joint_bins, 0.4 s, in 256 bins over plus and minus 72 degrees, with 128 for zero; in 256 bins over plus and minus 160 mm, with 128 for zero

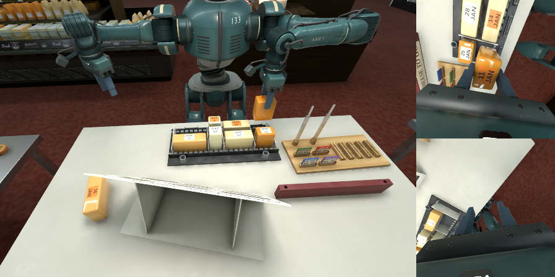R joints 109 96 -89 122 -80 108 -111, 300 -423 231, 0 1 -100, -66 -75 -1, 49. L joints 103 46 -94 123 100 -90 -13, 361 151 189, 1 1 -100, -100 0 -1, 45. Torso joints 419. Base. Camera 917 -82 595, -69 2 -73, 5 100 -2

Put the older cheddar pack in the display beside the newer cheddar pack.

128 128 128 128 128 128 128 113 119 128 123 129 117 134 128 95 128 128 128 128
